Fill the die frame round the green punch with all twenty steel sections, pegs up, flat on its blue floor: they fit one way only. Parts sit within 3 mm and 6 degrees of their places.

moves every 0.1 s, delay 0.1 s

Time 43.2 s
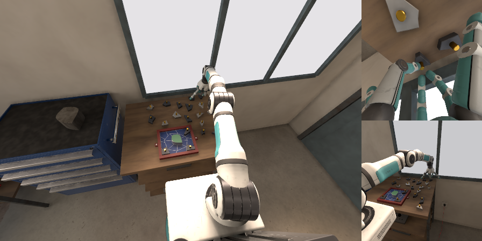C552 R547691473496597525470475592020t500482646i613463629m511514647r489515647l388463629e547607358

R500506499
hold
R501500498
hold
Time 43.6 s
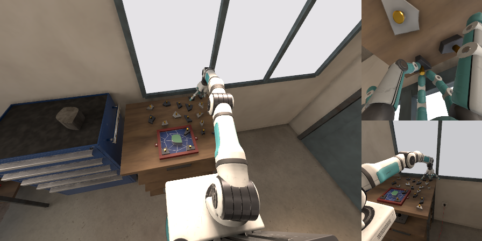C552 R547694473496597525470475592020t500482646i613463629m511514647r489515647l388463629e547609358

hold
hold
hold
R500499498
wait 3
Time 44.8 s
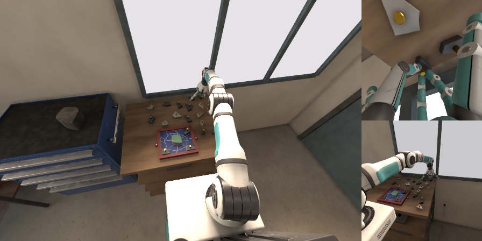C552 R547694473496597525470475592012t500486646i613463629m508511647r492511647l388463629e547609358

Rt500499500m499500499r503496500
Rt500502499m498497498r501499499
Rt500508495i499500501m495493495r504495496l502501502
Rt500514492i496501504m492489493r507491493l504501504
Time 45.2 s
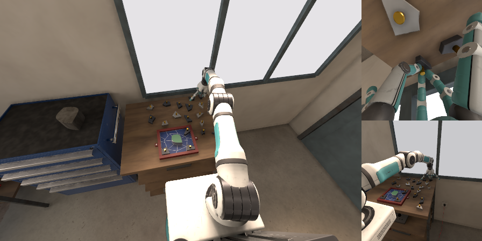C552 R547694473496597525470475592009t500487647i613463629m508511647r493509647l388463629e547609358

Rt500517490i493502506m490486490r509488491l506502505
Ri493502506l506502505
Rt500515491i494502505l506502505
R500493498i494502505l506502505
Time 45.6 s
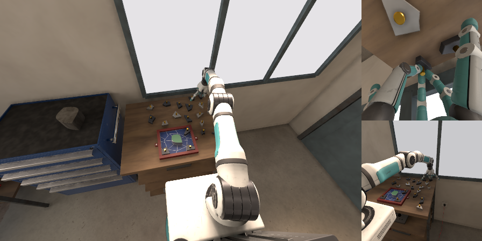C552 R547694473496597525470475592007t500489646i606465635m507510647r494509647l394465635e547609358

R500486498t500512493i494502505m492488492r507490493l506502504
R499476495500502500500t500511493m493489493r506492494l506502504
R497468488500504500500l506502504
R494468480500507500500t500513492m492489492r508491493l507502504
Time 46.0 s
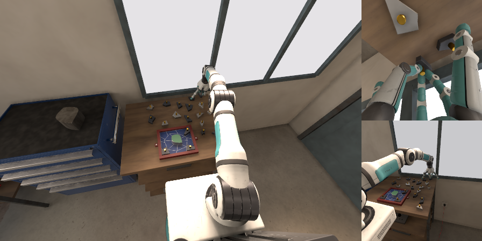C552 R546687472496597525472475593007t500488646i600467640m507509647r494508646l401468640e546604357

R492477470499511500500t500515491m491488492l507502504
R489485463498514500500t500516490m491487491r509490492
R486491455498516500500l504502502
R484496448498518500500
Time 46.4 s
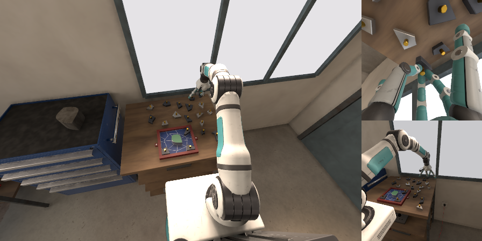C552 R542679459501597525489476596006t500488646i600467640m507509647r494508646l408470644e544582350

R483498443498521500500
R482498439497523501500
R481498437497523501500
R482499437497523501500
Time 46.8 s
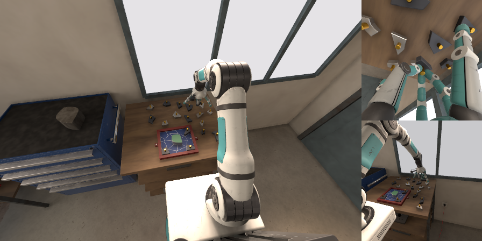C552 R535678434507598521520478595006t500488646i599467640m507509647r494508646l410471645e539563337

R481499437497523501500
R481499437498524501500
R482499437498524501500
R482499437497524502500
